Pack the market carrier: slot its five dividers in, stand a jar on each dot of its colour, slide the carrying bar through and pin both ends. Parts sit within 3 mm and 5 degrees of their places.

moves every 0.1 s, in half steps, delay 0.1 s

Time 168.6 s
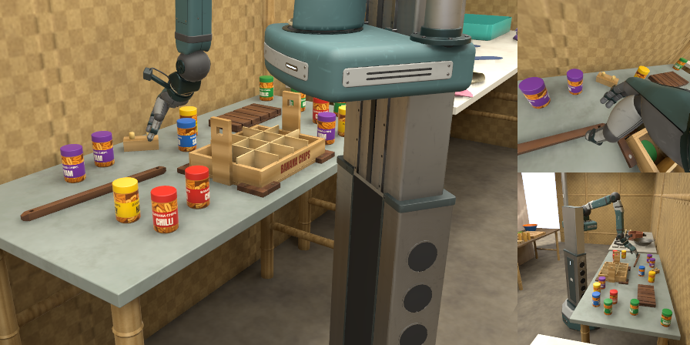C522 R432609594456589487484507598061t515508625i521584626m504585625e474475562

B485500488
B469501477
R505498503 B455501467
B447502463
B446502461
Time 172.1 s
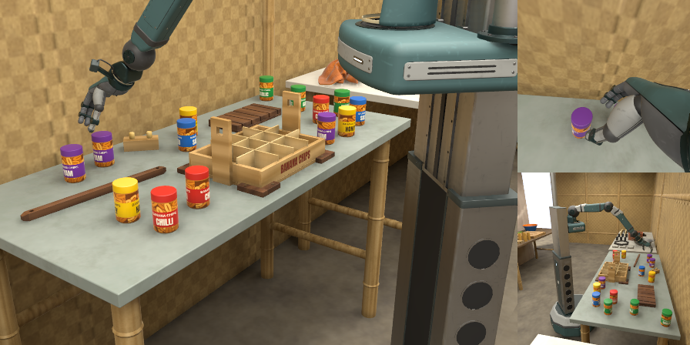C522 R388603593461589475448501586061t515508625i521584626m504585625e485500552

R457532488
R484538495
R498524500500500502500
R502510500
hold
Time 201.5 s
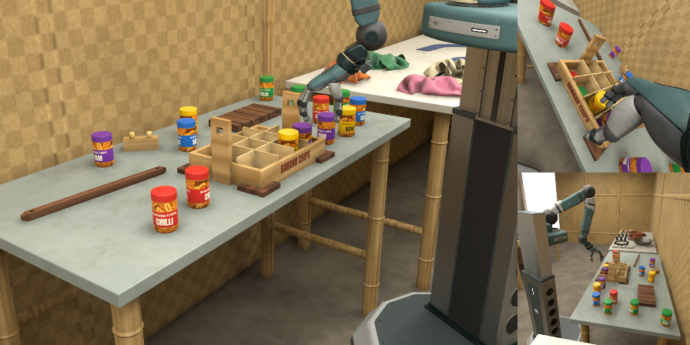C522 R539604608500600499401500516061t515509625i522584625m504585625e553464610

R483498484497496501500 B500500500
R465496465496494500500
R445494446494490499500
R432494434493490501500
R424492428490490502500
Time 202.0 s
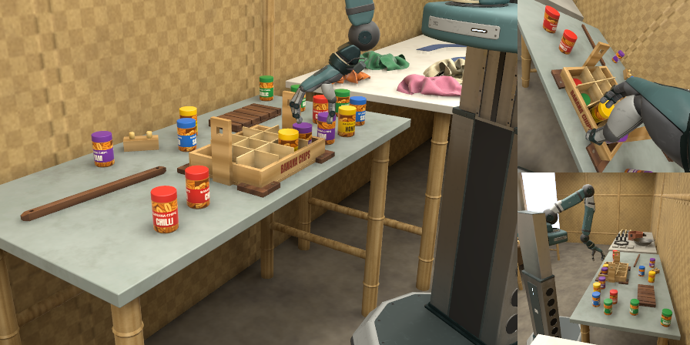C522 R533603602500600497401501512061t515509625i522584625m504585625e554462604

R423492426491492501500
R422492423491492501500
R423492421491494501500
R422492423490496502500
R424492424490496502500
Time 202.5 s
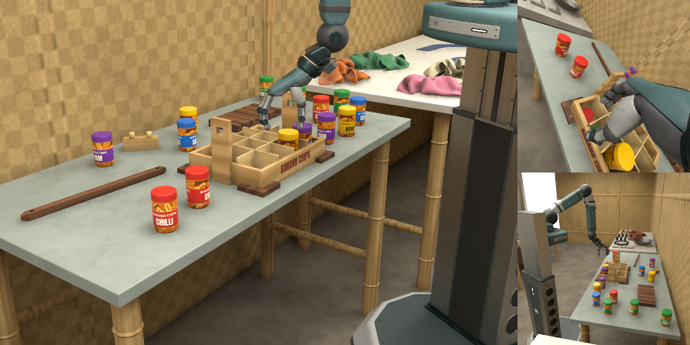C522 R510601580500599488400501505061t515509625i522584625m504585625e554462589

R424494424491498501500
R424494424491498501500
R424492424491498501500
R423492426490500502500
R423492426490502502500
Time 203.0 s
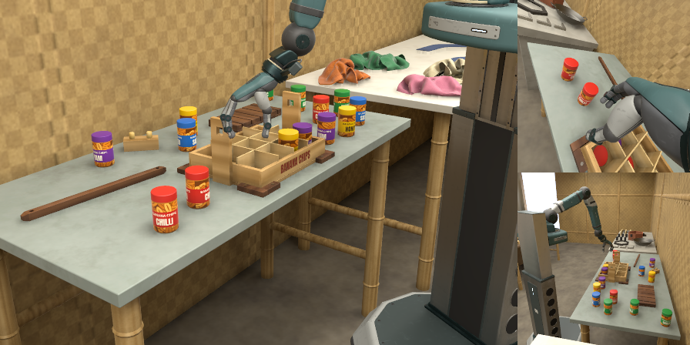C522 R489599560500598480400501503061t515509625i522584625m504585625e552468580

R423492426491500501500
R423492426491500501500
R425494427490502502500
R425494427490502502500
R425494427490502502500
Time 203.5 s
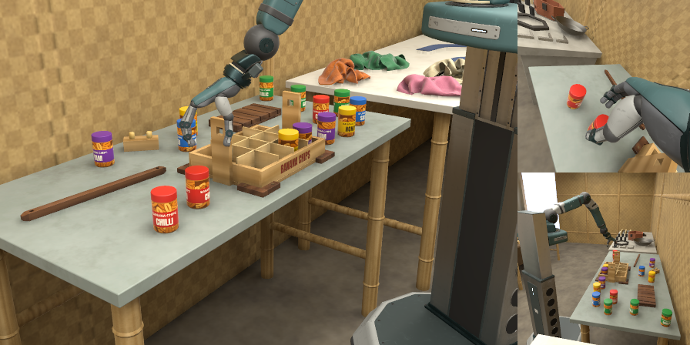C522 R469597540500596472400501504061t515509625i522584625m504585625e549480573

R426502429490502502500
R432514436493502501500
R450536455493502501500
R469554471
R485558489
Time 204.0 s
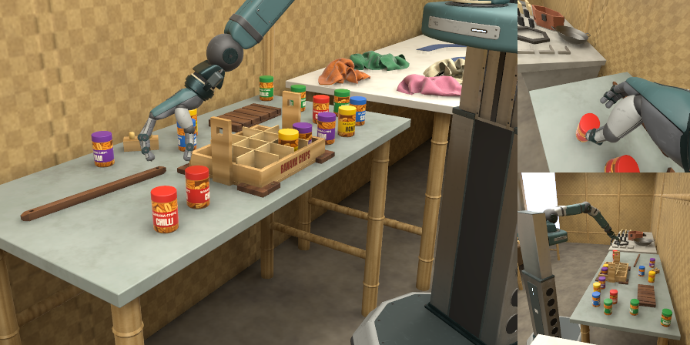C522 R452602523499594466400501506061t515509625i522584625m504585625e547501568

R496548498
R499526502
hold
R499500502
hold
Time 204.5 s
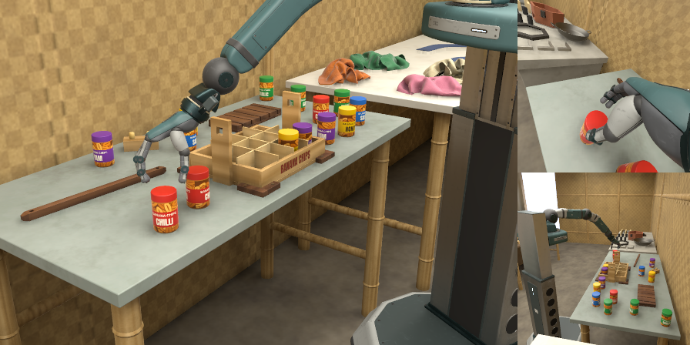C522 R451610522498594466400500506061t515509625i522584625m504585625e547509568

hold
R500516500
R499532502
R499540502
R500534500
R500522500
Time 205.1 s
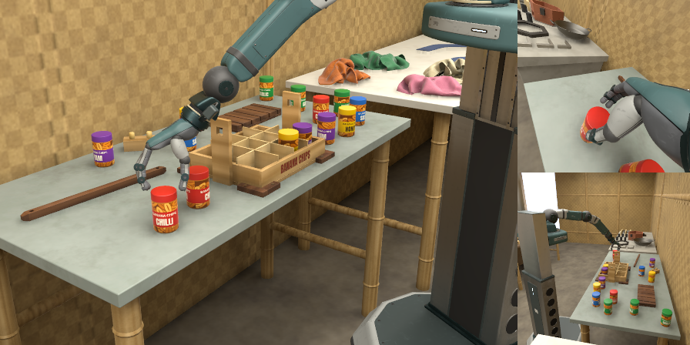C522 R451616523498594466400500506061t515509625i522584625m504585625e547516568

hold
hold
hold
Rt500504500i499495500m500495500
hold
Rt500504500i500495500m500495500
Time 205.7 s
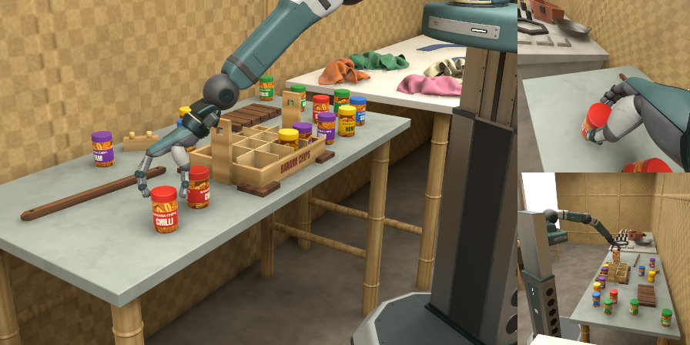C522 R451618523498594466400500506056t515511625i521582625m504582625e547518568

Rt500504500i500495500m500495500
Rt500504500
Rt500499500i500499500m499500500
Rt500506499i500497499m500499499
Rt501512498i500494499m500497499
R500496500t501516498i500491499m500495499
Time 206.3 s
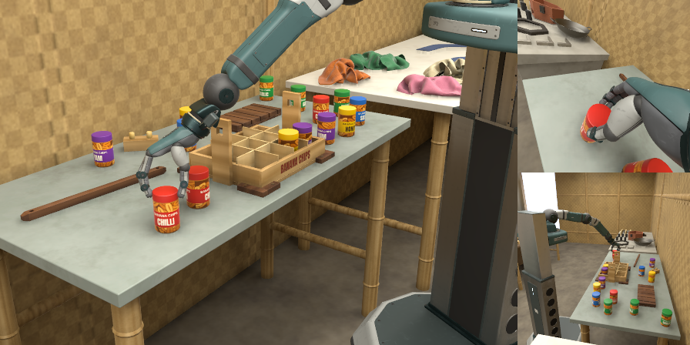C522 R451618523498594466400500506049t515514624i521577625m504578625e547518568

R500474500
R503450503t501515498i499489499m500492499
R508426512500502500500
R517414522t501514498i500490498m500493499
R528412536500504500500t500512499i500492499m501495499
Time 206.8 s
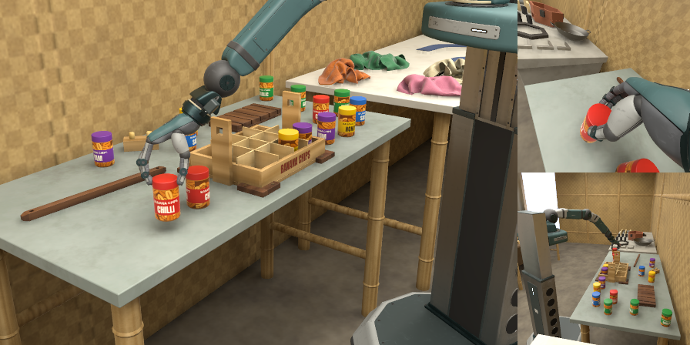C522 R452606524498594466400500506046t515515624i521576626m504577625e547500569

R541422552500506500500t500510499i500493499m501496499
R552438568501508498500t500509499i500495499
R558452577501508498500t500509499
R563462581501510498500t500508499m500497499
R566470585501510498500
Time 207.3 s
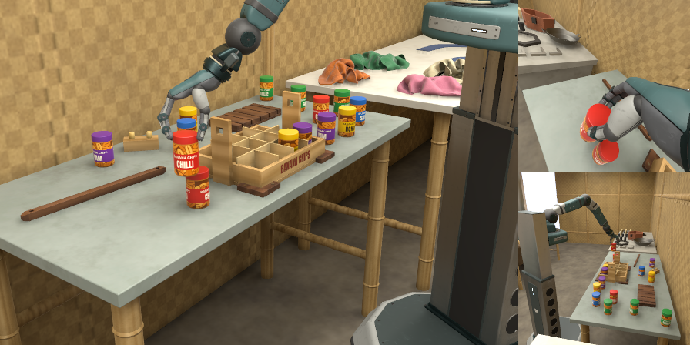C522 R464589541495594466401499513047t515514624i522576625m504577625e551472576

R567480587501512498500t501510499m500496499
R568490590501512498500t501511498i499494499
R568500590501514498500t501512498
R566506589501514498500
R566514589501514498500t501512499i500493499m500495499
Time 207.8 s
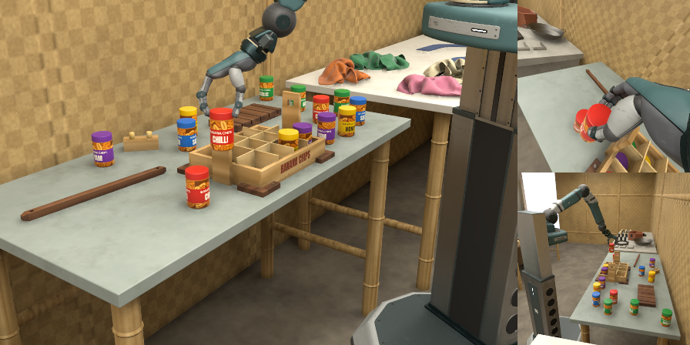C522 R482586564491594467403500524047t515515624i521576625m504577625e556459586

R565522588501516498500t501513499
R561532582500516500500
R552538572500514500500t501512499
R532544546
R514542519501504498500t501511498
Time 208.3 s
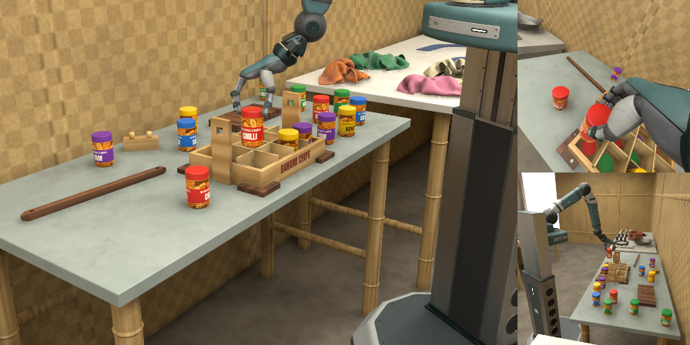C522 R497593584487594468407500537047t515515624i521576625m504577625e554461595

R504528506i499494499m500496499
Rt501510499
Rt501511499
hold
Rt500513498i500493499m500495499
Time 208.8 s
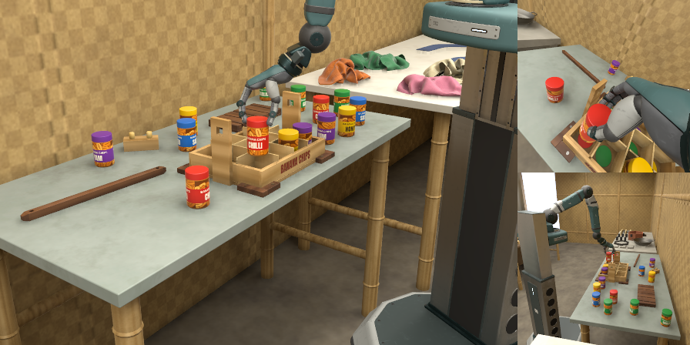C522 R498598585487594468407500538047t515515624i521576625m504577625e553464595

hold
hold
R497508501502496501500
R497518501504494500500t501512499
R499538502504496500500
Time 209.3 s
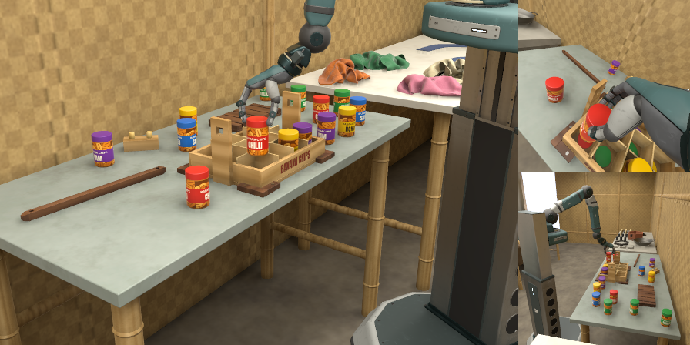C522 R498599586488594469407500536047t515515624i521576625m504577625e552465595

R499554502
R500558500
R500552500t500511498m501496499
R502540501
R500528500
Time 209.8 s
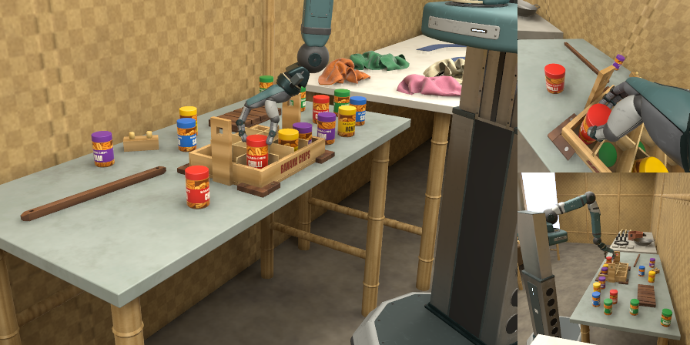C522 R498613586488595470406499535047t515515624i521576625m504577625e546478595

R500514500
R500504500t501513499m500495499
Ri499492499
hold
Rt501510499i500494499m500496499
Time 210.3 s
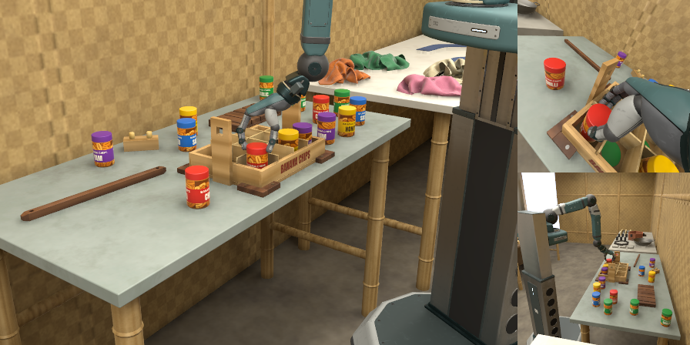C522 R498615586488595470406499535047t515515624i521576625m504577625e545480595

Rt500503500i500498500m500499500
Rt500499500i500501500m500501500
Rt500497500i500503500m500503500
Rt500495500i500505500m500505500
Rt500494500i500508500m500506500
Rt500497500i500506500
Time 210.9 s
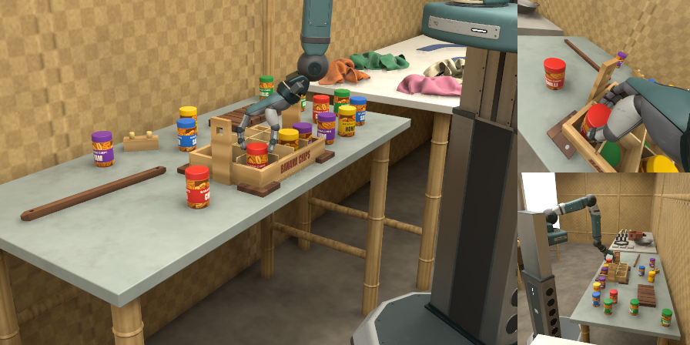C522 R498615586488595470406499535058t515509624i521582625m504582625e545480595

Ri500503500
R500496500
R500476500
R501452503
R507430509
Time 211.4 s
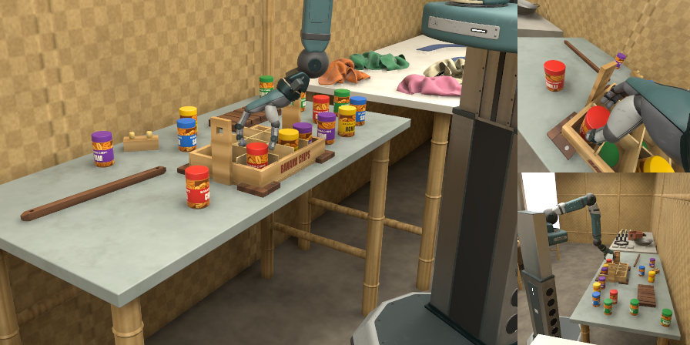C522 R498610586488595470406499535061t515508624i521585625m504585625e547475595

R516420520503500499500
R530430541508500497500
R545448563513500495500
R557464576516498494500
R561476582517500492500
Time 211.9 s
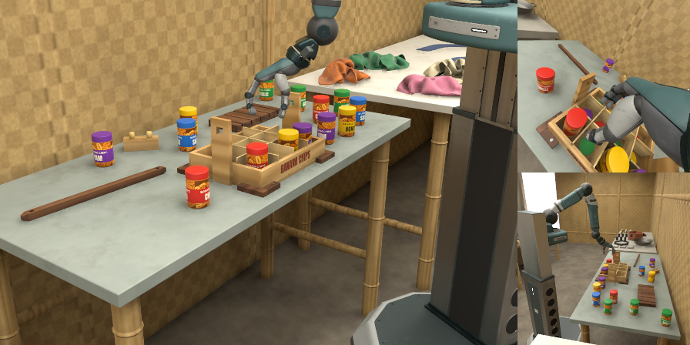C522 R507594599491597478406499535061t515508624i521585625m504585625e557458602

R562482585517500492500
R563484588517500492500
R563486588518502494500
R562490589518502494500
R562494589517502492500
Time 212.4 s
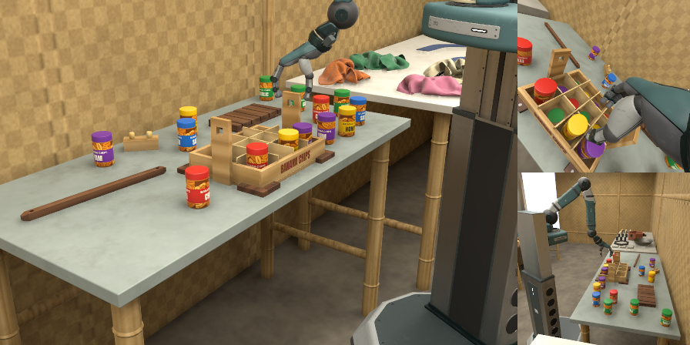C522 R524590621496600494407499536061t515508624i521585625m504585625e564451615

R564496590517504492500
R566498591517504492500
R564500590518504493500
R564502590518504493500
R566506591517506492500
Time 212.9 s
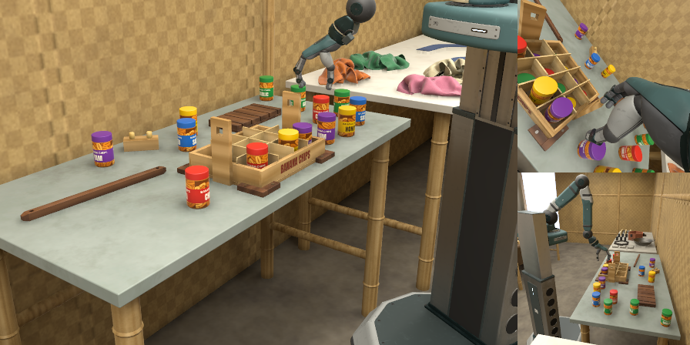C522 R541590645503600509408499539061t515508624i521585625m504585625e572449630

R566510591517508492500
R564512590517508492500
R564514588517508492500
R564518588517508492500
R562528583517508492500
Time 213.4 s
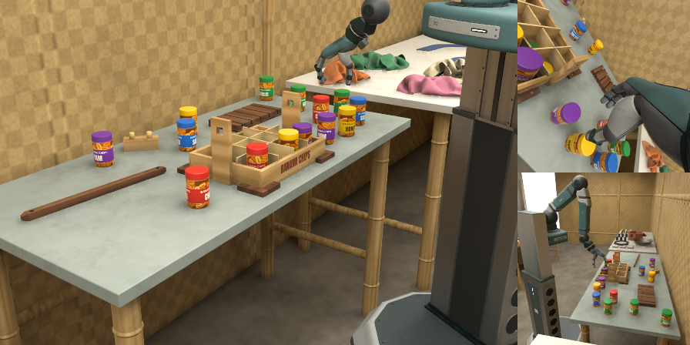C522 R558593668511597523411500545061t515508624i521585625m504585625e580453646

R554540573514506493500
R539554551509504493500
R524562530506502496500
R512558514
R506546507
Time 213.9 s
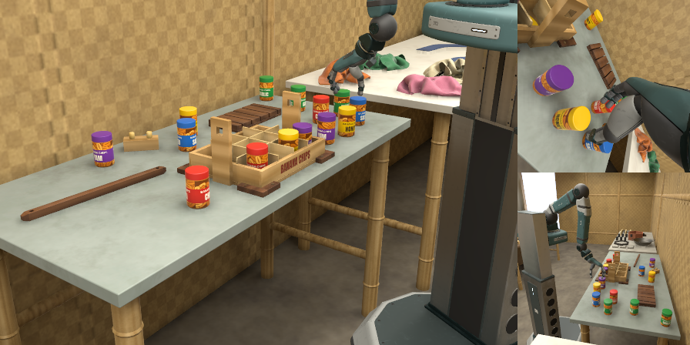C522 R566607680517594530412500548061t515508624i521585625m504585625e581468659

R502526501
hold
R501500498500500500500
hold
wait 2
R500516500
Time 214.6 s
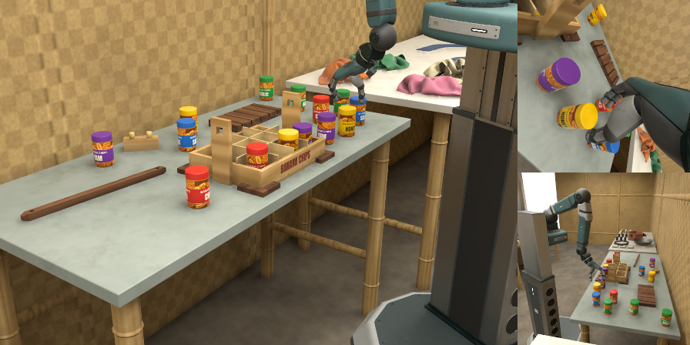C522 R567610680517594530412500548061t515508624i521585625m504585625e580471661

R498532499
R498540499
R499534502
R500520500
R501508498
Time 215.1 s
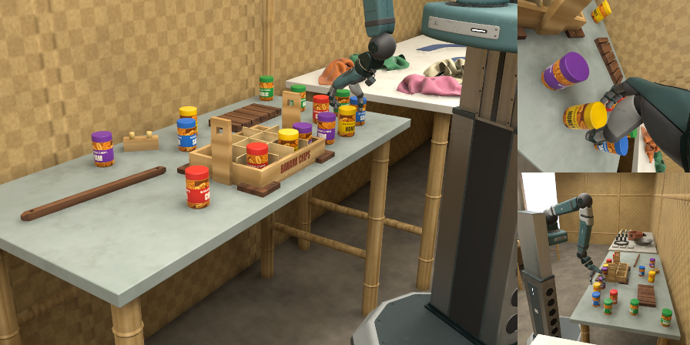C522 R567617681517594530412500548061t515508624i521585625m504585625e578479663

hold
hold
Rt500505500i500495500m500495500
hold
Rt500505500i500495500m500495500
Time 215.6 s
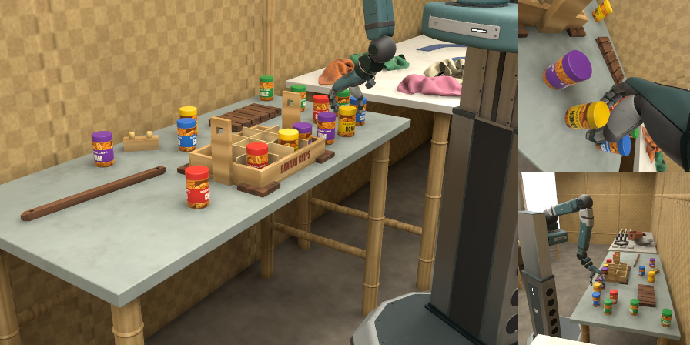C522 R567618680517594530412500548055t515512624i521581625m504581625e578480663

Rt500504500i500495500m500495500
Rt500504500
Rt500501500i500499500m501500500
Rt500506499i500497499m500499499
Rt501513498i500493499m500497499
R500496500t501516498i500490499m500495499
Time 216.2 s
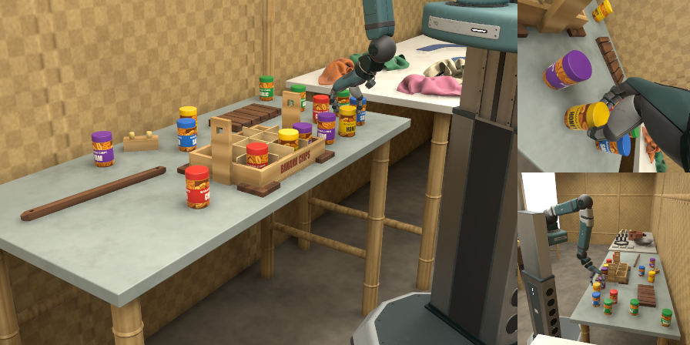C522 R567618680517594530412500548048t515515624i521578625m504578625e578480663

R500474500t501514498
R500450500t501516498i499488499m500493499
R496428498t501515498m500494499
R492414494500498500500i499489498
R482408486500494500500t501513498i499491498m500496499
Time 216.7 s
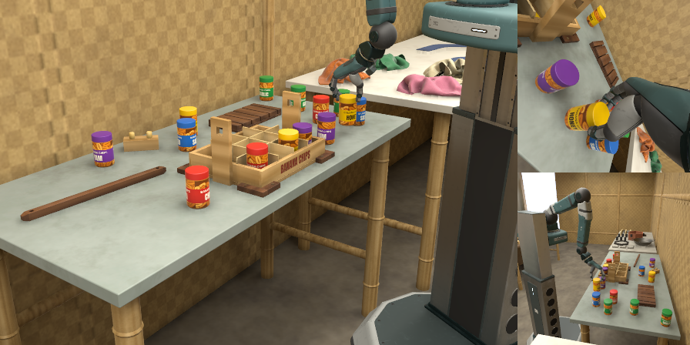C522 R566604680516594530412500548047t515515624i521577626m504576625e581465658

R472410475500488500500t500512499i500492499
R457420464500484500500t500511498i500493499m501497499
R443430454500480500500t500510499
R432442445500476500500
R426450438500474500500t501511499
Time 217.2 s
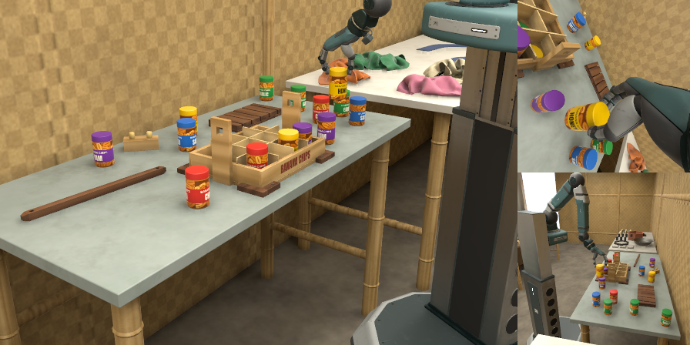C522 R554584670511594533406500533047t515515624i522577625m504577625e583446640

R422456434500472500500t501512498i499492499
R420458433500472500500t501513498
R418458432498474499500m500496499
R418458432498474499500
R419462431499474502500
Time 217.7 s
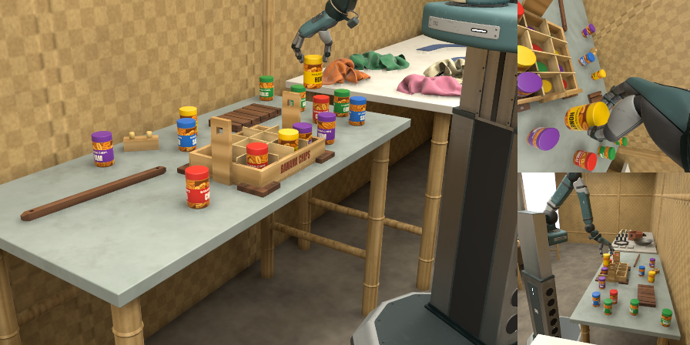C522 R533572653504594534400501509047t515515624i521578625m504577625e583437623

R421472431499476502500
R428498439499480502500
R440528448500484500500
R457552464500488500500
R474564478
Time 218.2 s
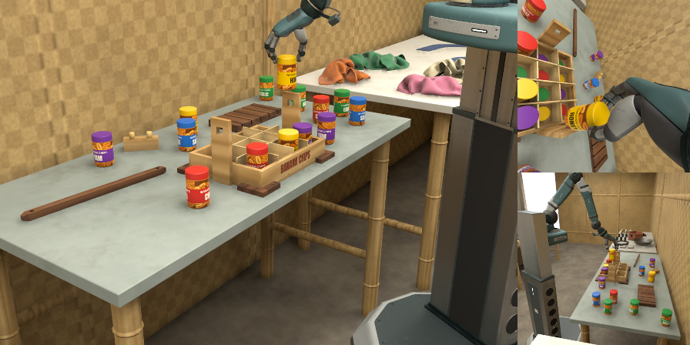C522 R516575640498594534400501492047t515515624i521578625m504577625e575441617

R490566487499498502500
R499566493
R499564497
R498562499500500500500
R501556498
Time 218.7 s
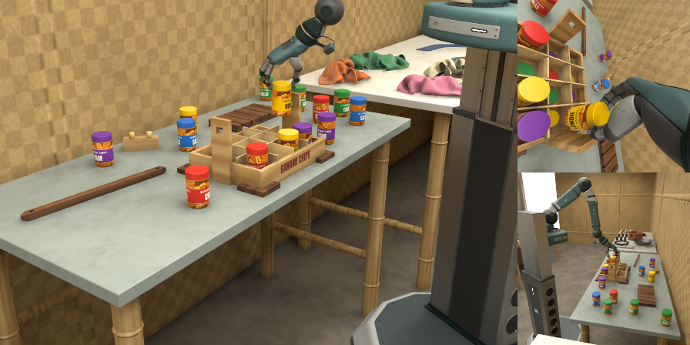C522 R514592638497594534400500491047t515515624i521578625m504577625e562455621

R503544499
R501524498
R500508500
hold
hold
